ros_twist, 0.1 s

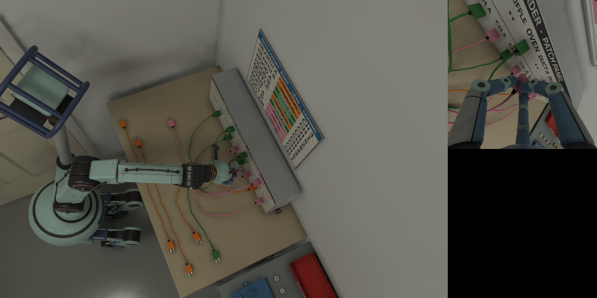R 655 54 185, 64 28 -71, 67 -65 35, 12, tips 0 -19 145, 2 1 138, -16 12 146. Base. Camera 496 -347 1478, 9 35 -93, 100 -4 8

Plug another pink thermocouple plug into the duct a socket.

twist: {linear: {x: 0.104, y: 0.008, z: -0.059}, angular: {x: -0.01, y: -0.02, z: -0.07}}
gripper: {position: 0.000}
thumb: {thumb_x: 0.000, thumb_y: 0.000, thumb_z: 0.000}
index: {index_x: 0.000, index_y: 0.000, index_z: 0.000}
middle: {middle_x: 0.000, middle_y: 0.000, middle_z: 0.000}
cmd_vel: {linear: {x: 0.000, y: 0.000}, angular: {z: 0.00}}
